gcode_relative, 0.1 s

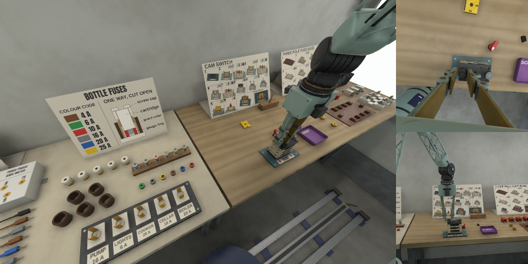R 569 36 126, 0 0 -100, 67 -74 0, 32. Base. Camera 55 238 602, 65 24 -72, 35 -94 0

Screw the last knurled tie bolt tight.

G91 G1 X0.0 Y0.0 Z0.0 A0.0 B0.0 C8.8 S31.5
